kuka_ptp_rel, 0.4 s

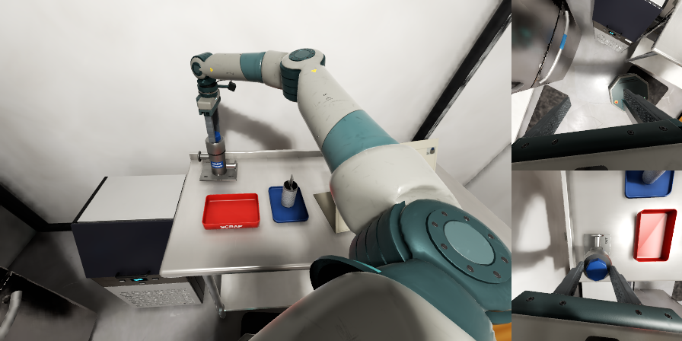R joints 98 36 -107 59 -76 83 -23, 748 -336 1144, 0 0 -100, -70 72 0, 62. L joints -10 118 24 140 -66 77 -125, 351 396 1255, 5 1 -100, -3 -100 -2, 128. Torso joints 858. Base. Head -40 44. Camera 102 -12 1593, 56 -48 -68, -64 -77 1

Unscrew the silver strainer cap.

R: PTP_REL {A1 1.43, A2 -0.33, A3 -3.52, A4 0.43, A5 2.04, A6 -1.77, A7 47.55}
L: PTP_REL {A1 -0.12, A2 -0.01, A3 -0.02, A4 0.11, A5 -0.15, A6 -0.12, A7 0.13}
SET_torso({t1 1.1})
